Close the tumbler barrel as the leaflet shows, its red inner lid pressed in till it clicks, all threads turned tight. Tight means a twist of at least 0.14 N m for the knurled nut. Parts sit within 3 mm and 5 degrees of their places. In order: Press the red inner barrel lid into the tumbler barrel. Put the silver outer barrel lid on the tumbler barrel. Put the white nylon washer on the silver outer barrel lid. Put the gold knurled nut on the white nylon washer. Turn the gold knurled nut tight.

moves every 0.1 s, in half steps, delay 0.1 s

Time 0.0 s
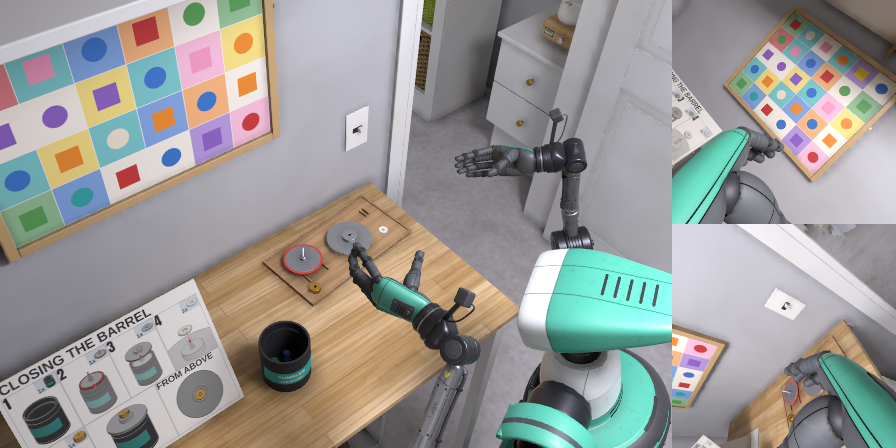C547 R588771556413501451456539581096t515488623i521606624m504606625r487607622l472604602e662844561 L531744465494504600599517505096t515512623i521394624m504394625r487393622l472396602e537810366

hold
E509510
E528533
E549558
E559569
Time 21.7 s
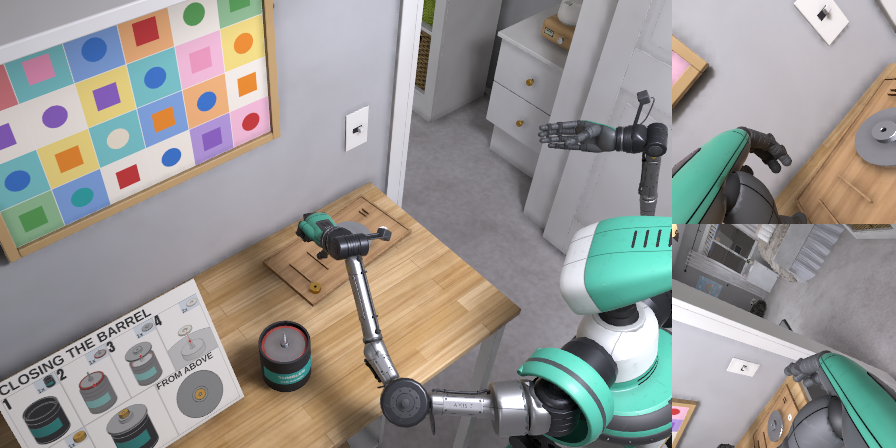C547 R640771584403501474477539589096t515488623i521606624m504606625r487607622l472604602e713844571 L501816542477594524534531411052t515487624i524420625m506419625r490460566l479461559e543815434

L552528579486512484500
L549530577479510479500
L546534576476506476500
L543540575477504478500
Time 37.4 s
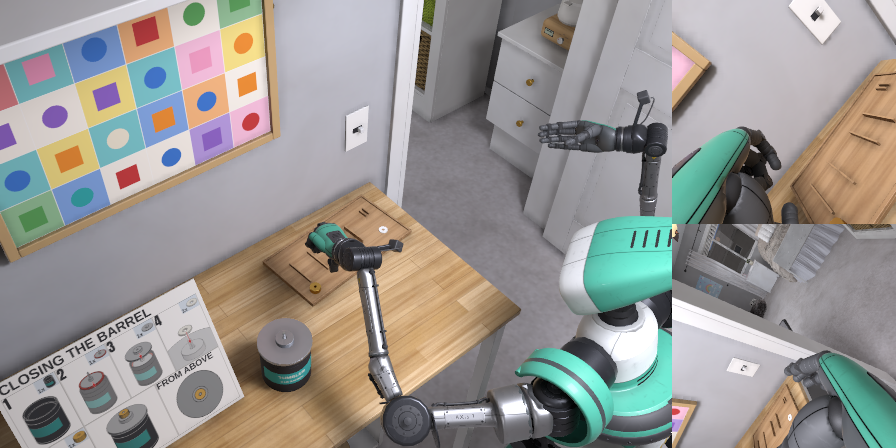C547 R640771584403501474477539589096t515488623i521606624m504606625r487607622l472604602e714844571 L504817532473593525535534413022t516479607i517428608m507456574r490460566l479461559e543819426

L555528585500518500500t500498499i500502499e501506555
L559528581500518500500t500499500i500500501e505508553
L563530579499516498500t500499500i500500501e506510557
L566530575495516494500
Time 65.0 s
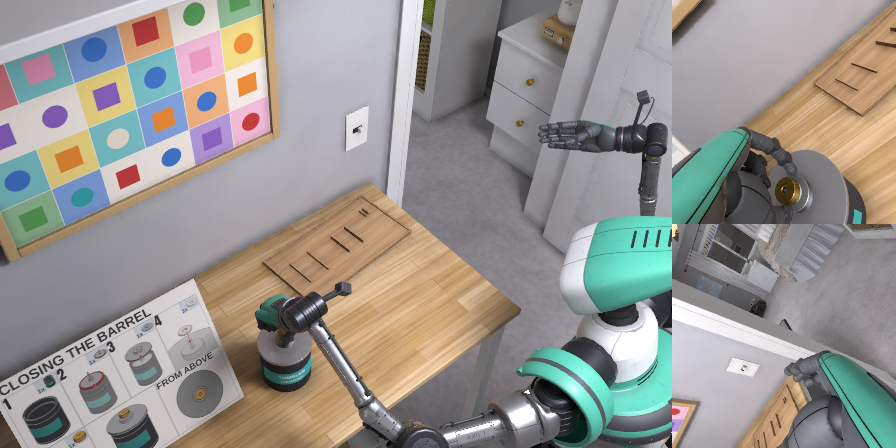C547 R640771584403501474477539589096t515488623i521606624m504606625r487607622l472604602e713844571 L482814471500600501560500420017t508475624i521432625m507455569r490459562l479459556e547812404

Lt505491498i497509498
Lt502485497i501515497
Lt499486497i502515497
Lt498487497
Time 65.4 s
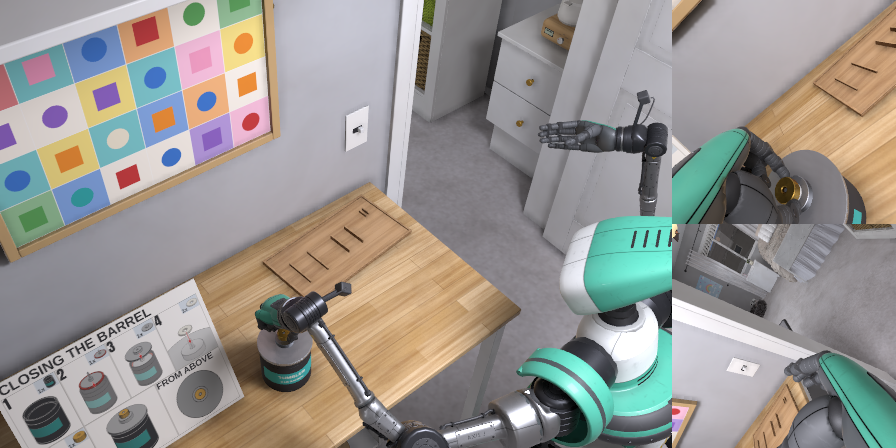C547 R640771584403501474477539589096t515488623i521606624m504606625r487607622l472604602e713844571 L482814471500600501560500420012t514473624i515435624m507455569r490459562l479459556e547812404

Lt498486497i503514496
Lt497486497i504514496
Lt497484497i505514496
Lt497483497i504515496
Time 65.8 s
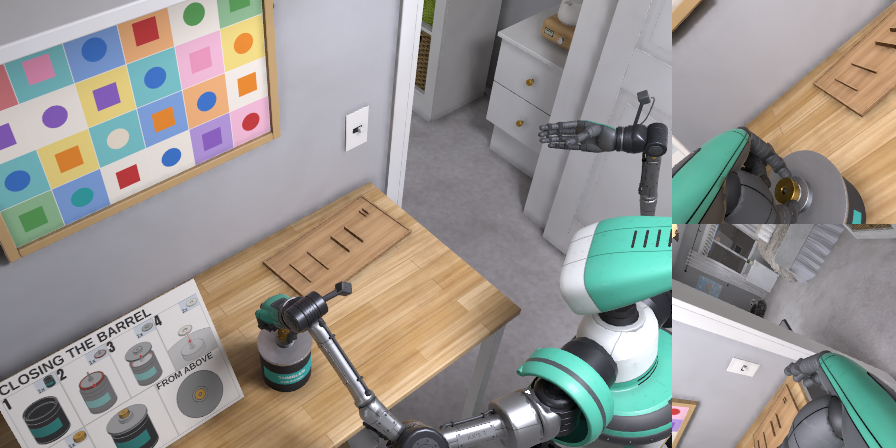C547 R640771584403501474477539589096t515488623i521606624m504606625r487607622l472604602e713844571 L482814471500600501560501420011t510472624i519436625m507455569r490459562l479459556e547812404

Lt499482497i503515495
Lt500482497i501515495
hold
Lt497497500i503501500
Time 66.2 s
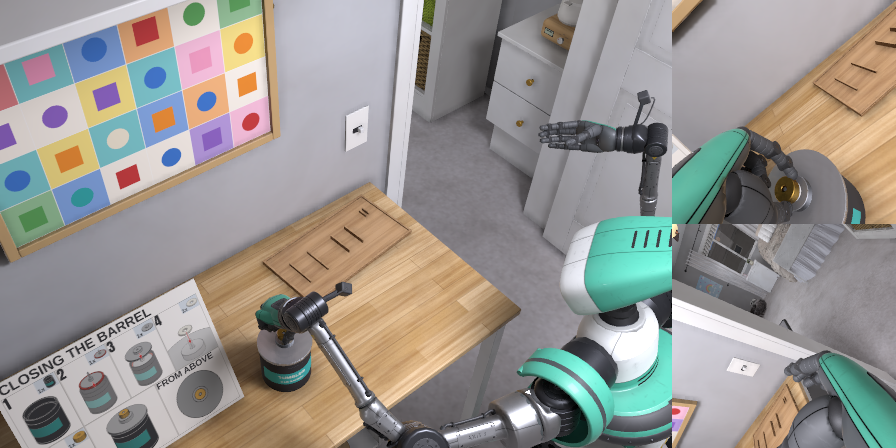C547 R640771584403501474476539589096t515488623i521606624m504606625r487607622l472604602e713844571 L482814470500600501560500420004t502468624i527442624m507455569r490459562l479459556e547812404

Lt497500500i504498501
Lt496501500i505496501
Lt499502499i502495500
Lt505505500i496493500
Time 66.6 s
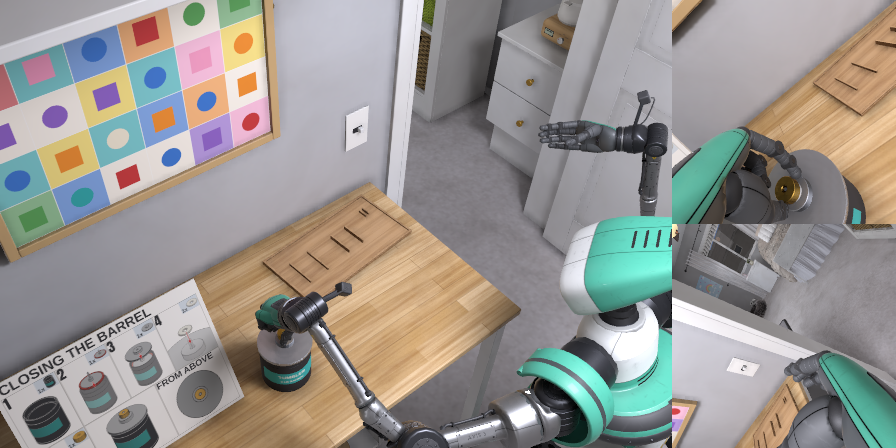C547 R640771584403501474477539589096t515488623i521606624m504606625r487607622l472604602e713844571 L482814471500600501560500420006t497469624i531440625m507455569r490459562l479459556e547812404

Lt512507500i489492500
Lt515507500i486494500
Lt511502500i489499500
Lt506495499i495506499
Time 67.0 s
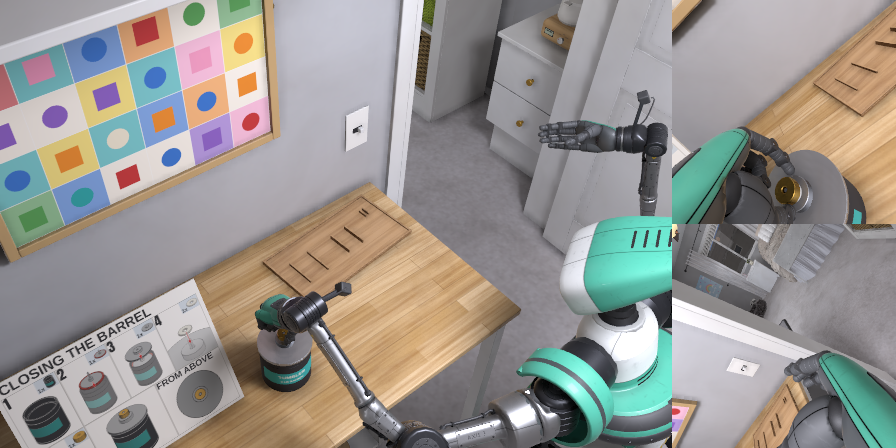C547 R640771584403501474477539589096t515488623i521606624m504606625r487607622l472604602e713844571 L482814471500600501560500420018t511476624i519431625m507455569r490459562l479459556e547812404

Lt503487498i499513498
Lt502485497i501515497
Lt499487497i502514496
Lt498487497
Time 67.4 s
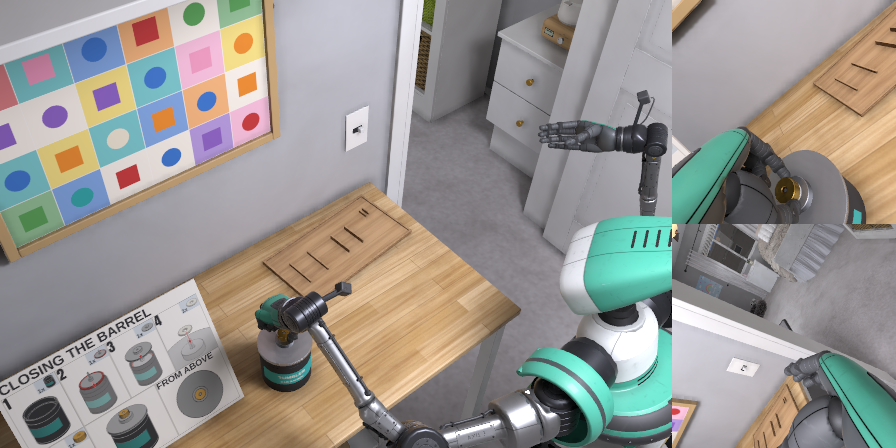C547 R640771584403501474477539589096t515488623i521606624m504606625r487607622l472604602e713844571 L482814471500600501560501420012t514472624i515436625m507455569r490459562l479459556e547812404

Lt497486497i504514496
L499500498t497485497i504514496
Lt497484497i505514496
Lt497483497i503514496
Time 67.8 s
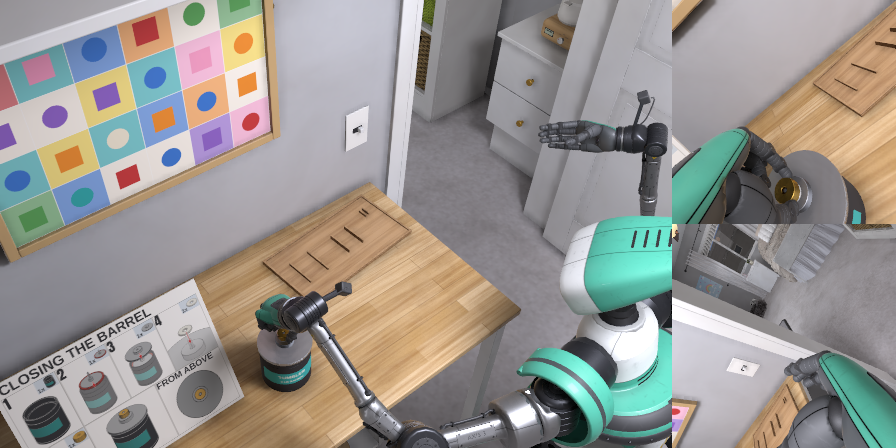C547 R640771584403501474477539589096t515488623i521606624m504606625r487607622l472604602e713844571 L482814471500600501560500420011t510472624i520437625m507455569r490459562l479459556e547812404

Lt498482497i502515496
Lt500482497
Li499514496
Lt496498500i504500500
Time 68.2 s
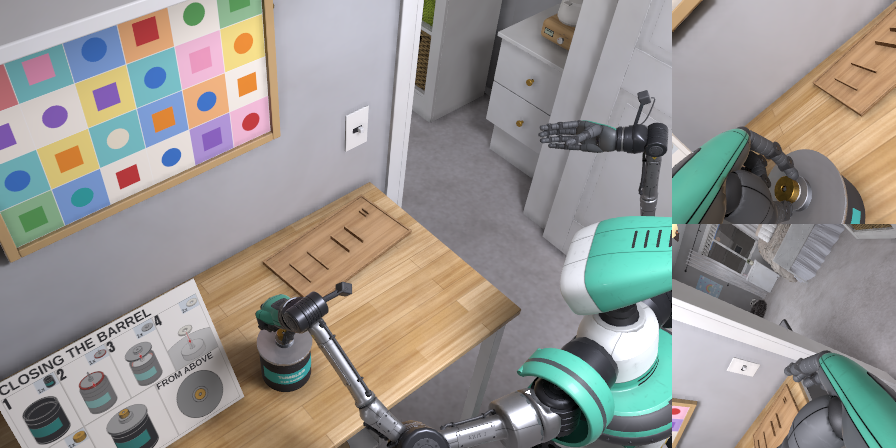C547 R640771584403501474476539589096t515488623i521606624m504606625r487607622l472604602e713844571 L482814470500600501560500420004t502468624i527442625m507455569r490459562l479459556e547812404

Lt495501500i505496500
Lt496502500
Lt502504499i499493500
Lt509507500i491492500
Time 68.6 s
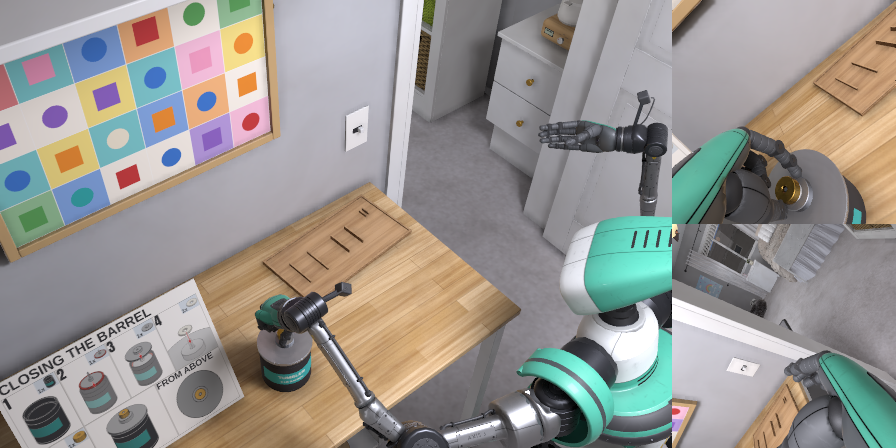C547 R640771584403501474477539589096t515488623i521606624m504606625r487607622l472604602e713844571 L482814471500600501560500420007t497469624i532439625m507455569r490459562l479459556e547812404

Lt515508500i486492500
Lt514504500i487496500
Lt509498499i493503499
Lt504490498i498511498
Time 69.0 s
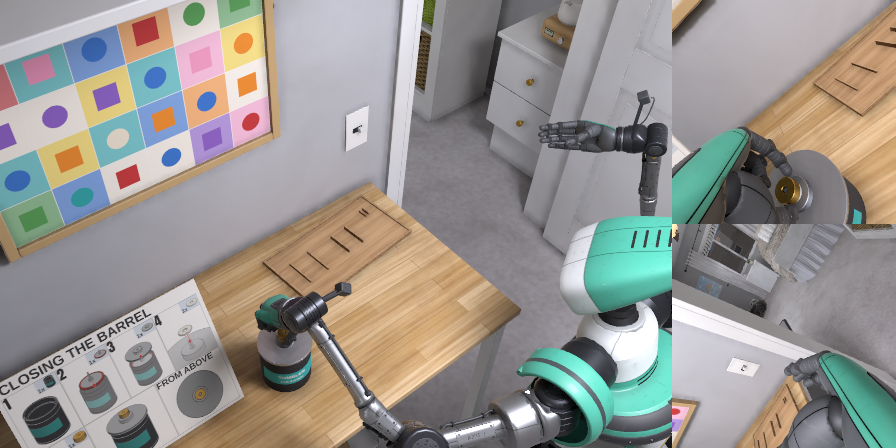C547 R640771584403501474477539589096t515488623i521606624m504606625r487607622l472604602e713844571 L482814471500600501560500420018t513476624i517431625m507455569r490459562l479459556e547812404

Lt502485497i501515497
Lt498486497i502514497
hold
Lt497487497i503513496
